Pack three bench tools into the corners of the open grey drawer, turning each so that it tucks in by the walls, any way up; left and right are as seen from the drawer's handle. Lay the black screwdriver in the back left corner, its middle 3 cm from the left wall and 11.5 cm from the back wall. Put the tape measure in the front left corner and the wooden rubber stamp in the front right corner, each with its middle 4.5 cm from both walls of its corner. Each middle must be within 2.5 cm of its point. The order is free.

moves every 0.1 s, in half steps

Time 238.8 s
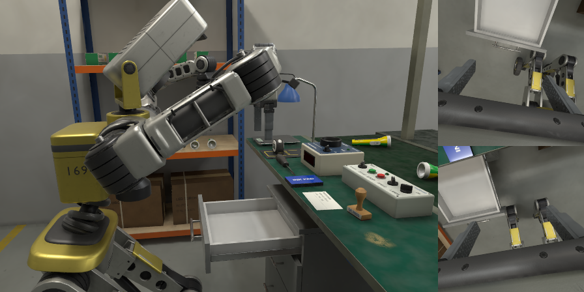C514 R529549473500600500512500401110e515506403 L487555537500600500512500401110e426519571

hold
hold
L504500502498502500500
L507500509494504497500
L513502513490506495500e497520506
L518504518489508493500e497522506
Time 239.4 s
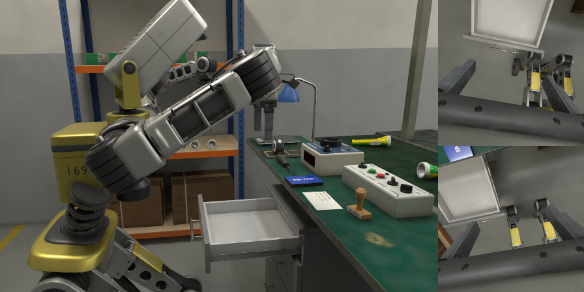C514 R529549473500600500512500401110e515506403 L490555539502600495509495401110e426521572

L524506522487510493500e503530508
L530510529485512491500e503538510
L533514531483516490500e507542511
L539518532481520488500
L545526532481524486500e521556512
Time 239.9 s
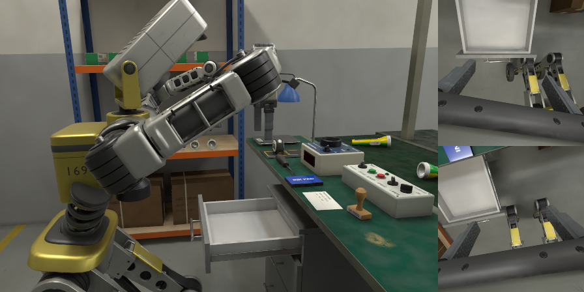C514 R529549473500600500512500401110e515506403 L499559547509597477492478403110e428532574

L549532531483526486500e529554509
L556538527485530487500e538552505
Re500498502 L560544521487534485500e546548504
L567546516489536485500e554542501
L569546510493540485500e564536498
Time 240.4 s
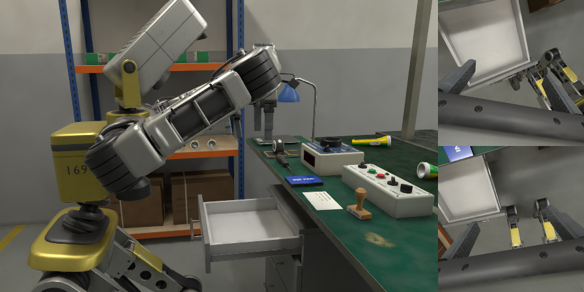C514 R529549473500600500512500401110e515506403 L515570554512591461459469414110e440546576

L570550502499542486500e569524494
L572544498503544486500e573520488
L573538494507546487500e576506485
L569536494511546489500e572492482
L567528496515546489500e570488478
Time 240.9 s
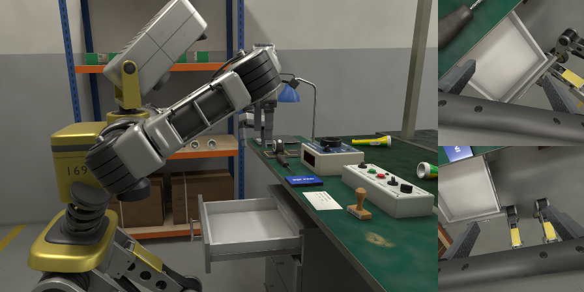C514 R529550473500600500512500401110e515506403 L535581553505592462424479439110e460550572

L562518498519544490500e568480476
L556510501523542492500e558472475
L551500509525540492500e556468475
Re500500502 L547494512525536494500e548466474
L541486516523532494500e538464475
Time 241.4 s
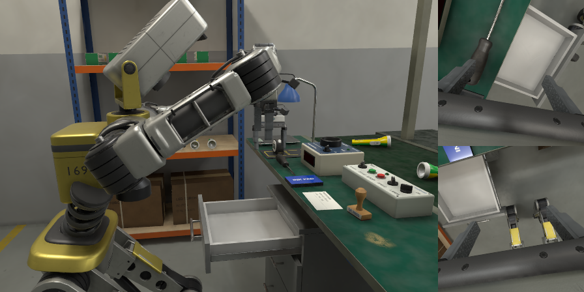C514 R529549473500600500512500401110e515506403 L549582555500598481405494469110e477542565

L533480517522528496500e532466477
L526480518522524498500e526468478
L523480516518520498500e520472482
L517480516514514497500e513478487
L511484511510510499500e513484489
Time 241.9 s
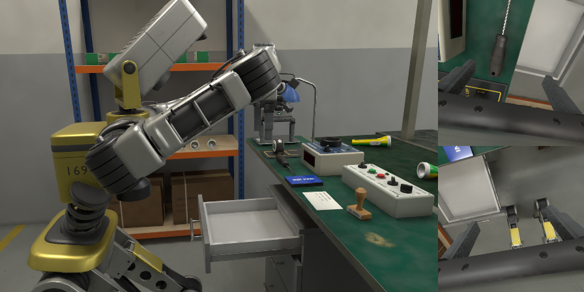C514 R529549473500600500512500401110e515506403 L555576559500600498401500487110e484534560

L507492507506506501500
L504496502
hold
hold
L510514501500500500472
L522530502
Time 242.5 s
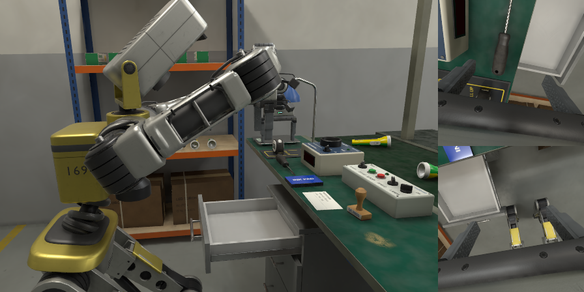C514 R529549473500600500512500401110e515506403 L557576560500600500401500489108e486533558

L530548503502500498500
L528558504
L516562503
L506560501
L500552500
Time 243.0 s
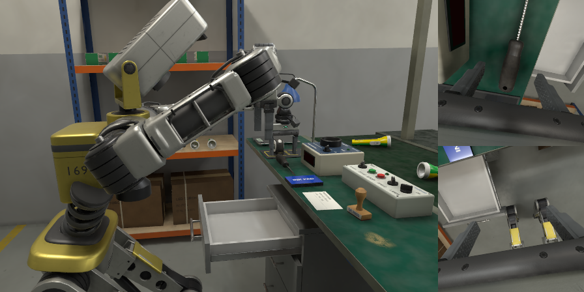C514 R529549473500600500512500401110e515506403 L562592560500600501401500489082e490540555

L500544500
L500534500
L500524500
L500512500
hold
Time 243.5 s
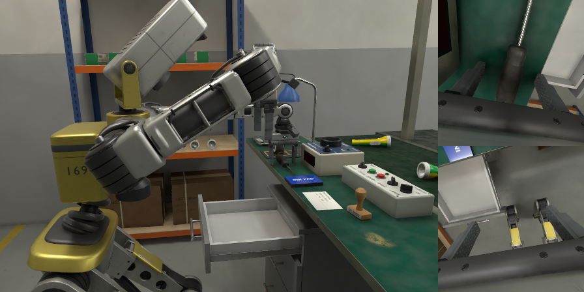C514 R529549473500600500512500401110e515506403 L562600561501600501401501489082e490544555

hold
L500500500500500500460
L500500500500500500460
L500500500500500500460
L500500500500500500460
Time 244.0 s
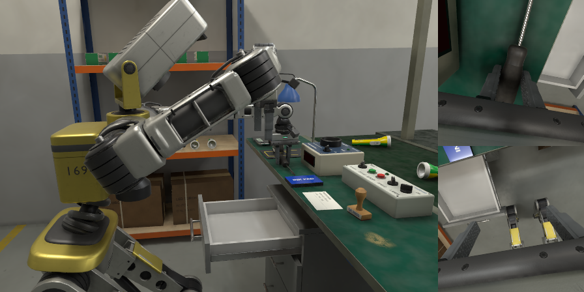C514 R529549473500600500512500401110e515506403 L562600561501600501401501489033e490544555

L500500500500500500490
L500500500500500500490
L500500500500500500490
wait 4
Re500500500 L498480498e498484502
L490458495500498500500
L465446483
L439450468500494500500
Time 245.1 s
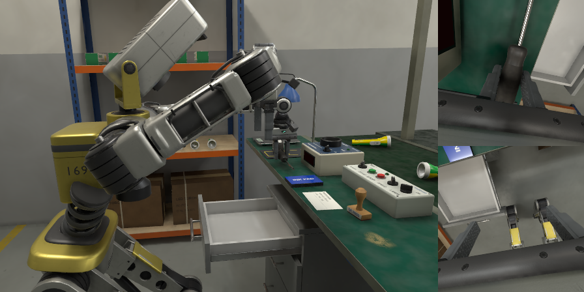C514 R529549473500600500512500401110e515506403 L559593559501600501401501488033e486540558

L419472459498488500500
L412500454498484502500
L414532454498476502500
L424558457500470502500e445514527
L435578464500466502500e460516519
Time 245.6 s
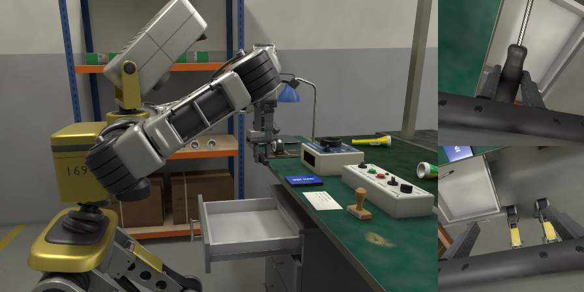C514 R529549473500600500512500401110e515506403 L537596547501600501405501470033e468541570

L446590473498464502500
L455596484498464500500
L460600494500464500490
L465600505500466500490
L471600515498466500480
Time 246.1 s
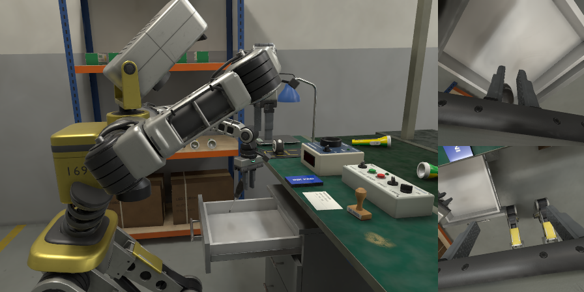C514 R529549473500600500512500401110e515506403 L525622544500600501420501440021e462548572

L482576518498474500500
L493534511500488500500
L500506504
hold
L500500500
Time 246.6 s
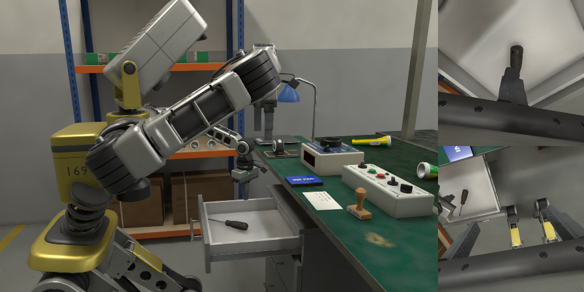C514 R529549473500600500512500401110e515506403 L523632546500600501428501431000e460551572

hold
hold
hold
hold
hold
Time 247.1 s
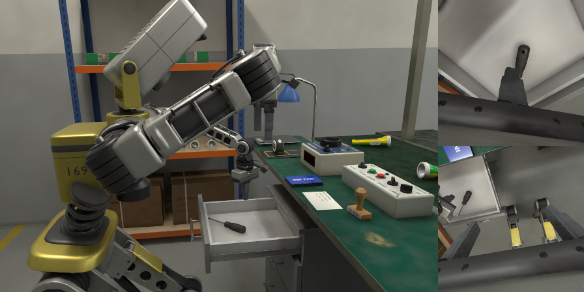C514 R529549473500600500512500401110e515506403 L523632546500600501427501431000e460551572

hold
L484512503494498495540
L465526507489496489540
L449542513485494485540
L443554513482492480540
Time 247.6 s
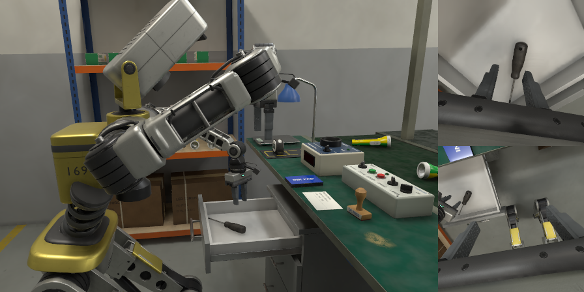C514 R529549473500600500512500401110e515506403 L516637547507600494429501429040e451551574

L445562509478492480540
L457566504480494480512
L482566498485494485500
L505566490493496491500
L515560487
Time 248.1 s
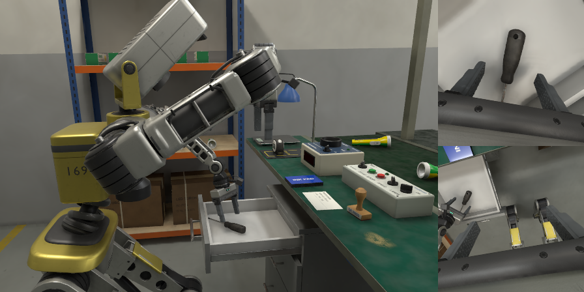C514 R529549473500600500512500401110e515506403 L508655548523595480434500425082e445554575

L513550489498500500500
L509538491
L507528493
L504514496
hold
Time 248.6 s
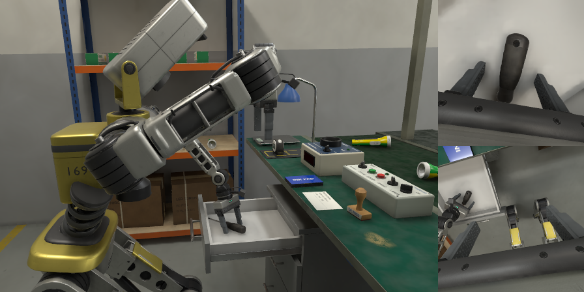C514 R529549473500600500512500401110e515506403 L510665545523595479434500425082e451559573

hold
L500500500500500500460
L500500500500500500460
L500500500500500500460
L500500500500500500460
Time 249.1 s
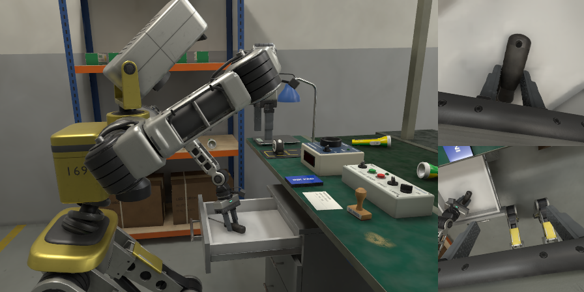C514 R529549473500600500512500401110e515506403 L510665545523595479434500425032e451559573

hold
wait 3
L502482502
L508466505500496500500
L529454515500488500500
L550454527500480500500
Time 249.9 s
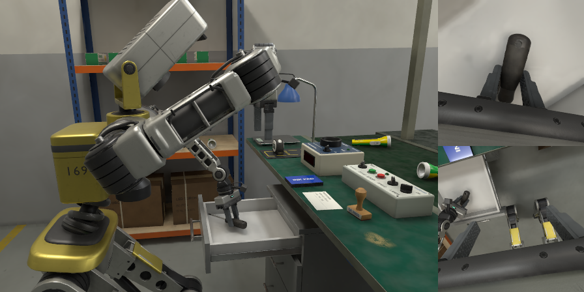C514 R529549473500600500512500401110e515506403 L513658547524595480437500423032e450557574

L559468539500472500500e520492498
L558486545500468500500
L554500547502466498500
L548510546502466498500
L548514546500466500500
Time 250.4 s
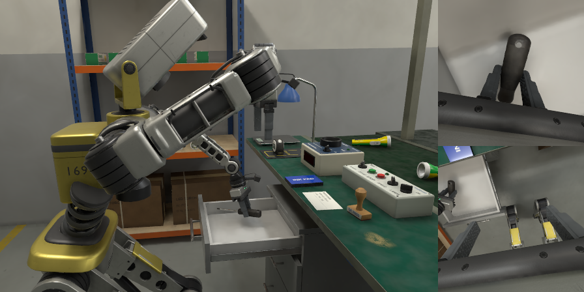C514 R529549473500600500512500401110e515506403 L528655559529595489462500407032e456558572

L546514546500466500500
L544512546500466500500
L544512544500466500500
L540512542500468500500
L537512537502472500500
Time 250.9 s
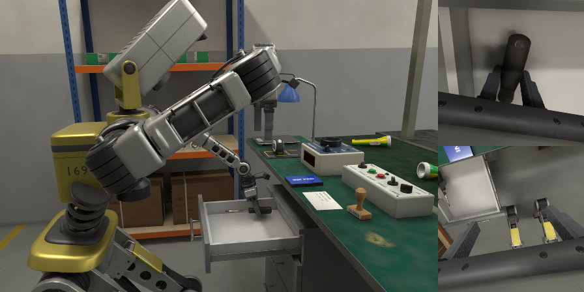C514 R529549473500600500512500401110e515506403 L540659571531595497493499400032e466563568

L529510531502478500500
L524508526500480500500
L520506522500484498500
L518504518500488498500
L511502509500492500500
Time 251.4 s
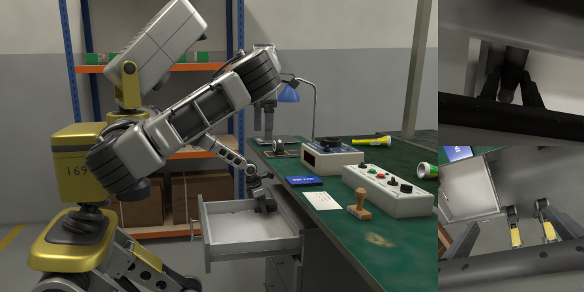C514 R529549473500600500512500401110e515506403 L547661578531595503511500401032e472567563

hold
hold
hold
L500502502
L500506502
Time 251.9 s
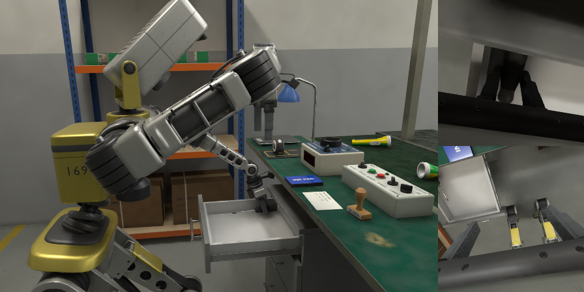C514 R529549473500600500512500401110e515506403 L547662579531595504512500401032e473568563

L500510500
L498510500
L498510500
L500510500
L502510500
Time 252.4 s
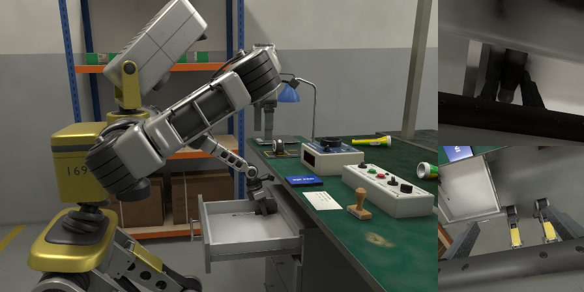C514 R529549473500600500512500401110e515506403 L547665579531595504512500401032e473570562

L500508500
L500500500
hold
hold
hold
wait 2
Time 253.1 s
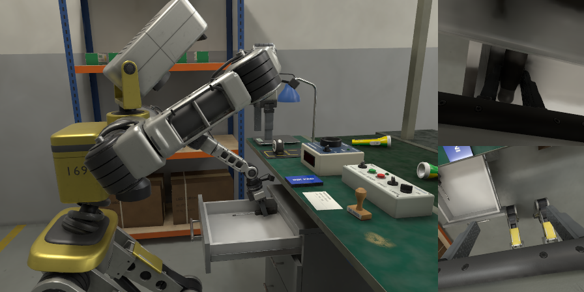C514 R529549473500600500512500401110e515506403 L547665579531595504512500401032e473570561

L500500500500500500510
hold
hold
L498486500
L494464499
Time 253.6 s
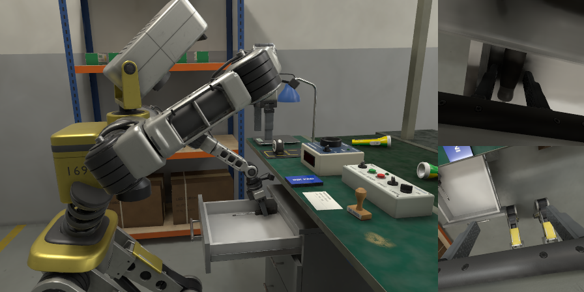C514 R529549473500600500512500401110e515506403 L547663578531595504512500401042e473569562

L492448499500500498500
L492446497501500494500
L494452497501500484500
L496460498504500472500
L491450491505500468500
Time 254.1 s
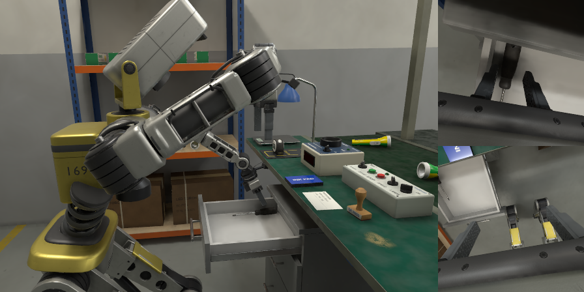C514 R529549473500600500512500401110e515506403 L545649578545589506512501401042e462560570

L481428484502500472540
L475410484500500480540
L473402486499502488540
L476398494500502496539
L479398506500500500500
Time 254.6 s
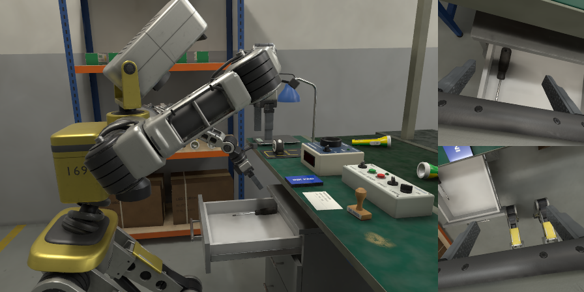C514 R529549473500600500512500401110e515506403 L538623575557582507512500401110e443549575

L488398519
L497400530
L511404539
L524410546
L540420550
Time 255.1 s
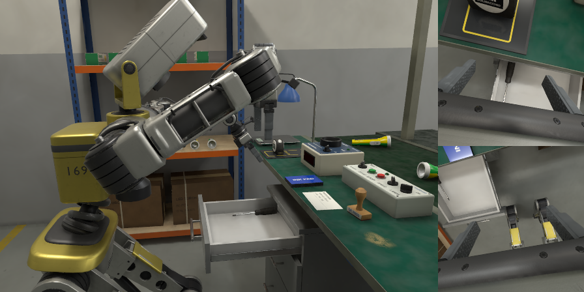C514 R529549473500600500512500401110e515506403 L541597585556582507512500401110e437545576

L554430551
L558442549e560496497
L552450543e561494493
L545458536502500498500e553494493
L537468531e547496490
